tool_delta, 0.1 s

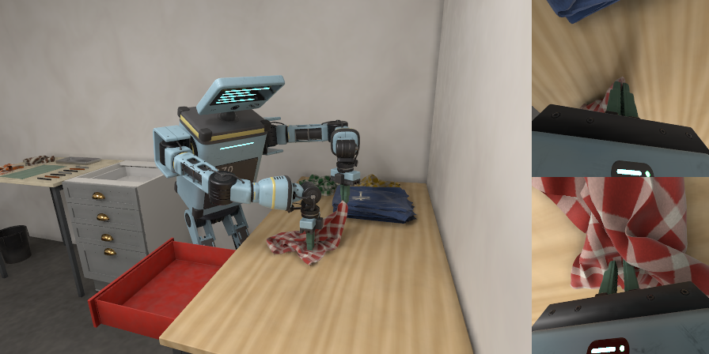R 138 608 1107, 0 100 -1, 39 1 92, 12. L 295 483 1247, 1 100 -1, 61 -1 -79, 3. Base. Camera 1448, -1 29 96, 100 5 0

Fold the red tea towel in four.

R500500500500500500522 L500500500500500500498 B500500500
